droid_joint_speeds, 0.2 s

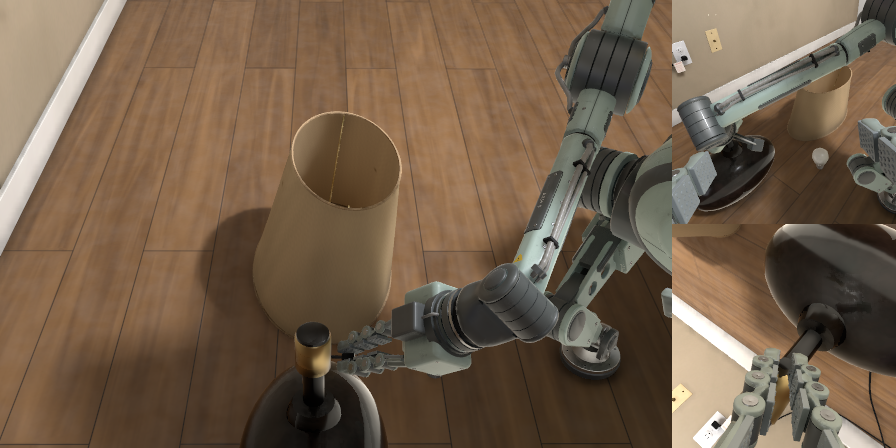R joints 33 -7 -19 44 -41 -87 63, 629 -231 275, 15 -71 -69, 65 60 -47, 11. L joints 11 25 -11 98 96 -83 114, 480 53 493, -3 -95 -32, -99 -1 11, 116. Torso joints 58. Camera 1136 229 976, -57 -56 -60, -70 71 1

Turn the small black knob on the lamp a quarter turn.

[0.00, 0.00, 0.00, 0.01, 0.00, 0.00, 0.00, 0.63, 0.00, 0.00, 0.00, 0.00, 0.00, 0.00, 0.00, 0.00, 0.000]
